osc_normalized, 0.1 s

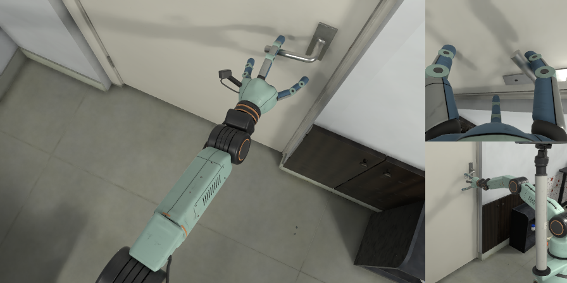R 895 110 959, 97 17 -19, 26 -71 66, 135, tips 0 -82 147, 53 34 152, -71 41 147. Camera 456 -54 1927, 19 16 -97, 63 -78 -1

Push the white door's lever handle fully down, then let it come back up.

[-0.006, 0.021, 0.024, 0.054, 0.011, -0.009, -0.95, 0.000, 0.000, 0.000, 0.023, 0.009, -0.004, 0.000, 0.000, 0.000]
